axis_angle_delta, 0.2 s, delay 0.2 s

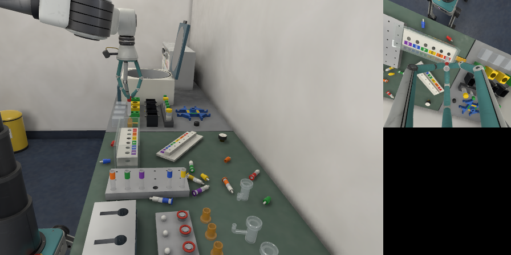R 440 210 223, 1 0 -100, 7 100 0, 9, tips 0 -12 198, 8 5 198, -10 6 198. Base. Camera 569 -812 541, 13 91 -40, 99 -11 8

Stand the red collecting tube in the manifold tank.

position: -0.2 0.6 -6.0; rotation: 0.01 0.01 1.00 4.0; gripper: 1.7; thumb: 0.0 1.9 -0.7; index: -2.4 -1.3 -1.2; middle: 2.6 -1.7 -1.4
base: 0.0 0.0 0.0
